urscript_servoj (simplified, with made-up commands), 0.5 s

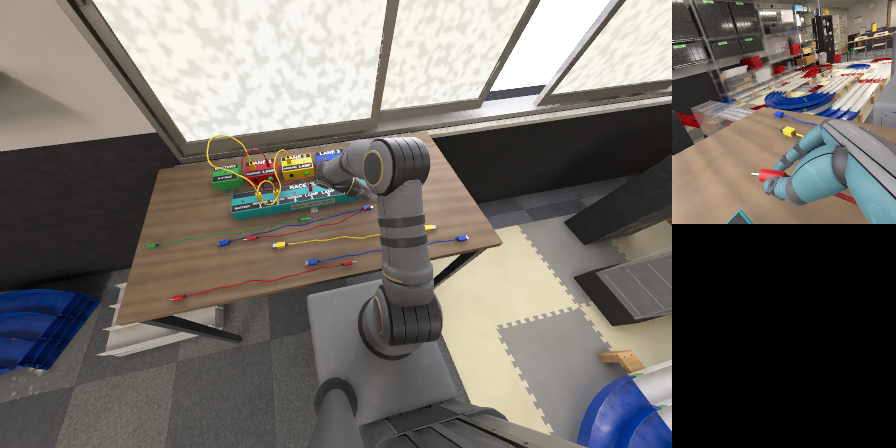R joints 7 42 20 101 -61 95 -139, 431 -122 58, 31 -79 -53, -93 -36 0, 2, tips 13 30 105, 13 50 106, 6 38 54. Torso joints 467. Base. Camera 7 144 625, 52 -11 -85, -21 -98 0
servoj([0.1144, 0.7302, 0.3446, 1.7631, -1.0603, 1.6611, -2.4195])
rq_move(250)
set_thumb([0.013, 0.030, 0.105])
set_index([0.013, 0.050, 0.106])
set_middle([0.006, 0.038, 0.054])
set_torso([0.467])
set_base([0.000, 0.000, 0.0000])

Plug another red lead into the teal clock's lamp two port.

servoj([0.1514, 0.7045, 0.3788, 1.6799, -0.9574, 1.7059, -2.5362])
rq_move(255)
set_thumb([0.013, 0.038, 0.103])
set_index([0.014, 0.042, 0.104])
